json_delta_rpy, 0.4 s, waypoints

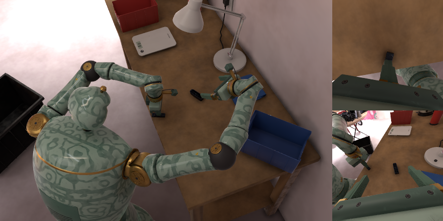R 596 -347 1002, 25 76 -59, 95 -30 1, 110. L 495 -121 824, 0 0 -100, -94 -34 0, 0. Camera -219 -623 2053, 49 31 -81, 43 -90 -9

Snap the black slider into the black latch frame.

{"right": {"position": {"x": 0.2, "y": 0.2, "z": -0.3}}, "left": {"position": {"x": -0.4, "y": 0.4, "z": 4.3}, "rotation": {"roll": -0.1, "pitch": 0.0, "yaw": 0.0}}}
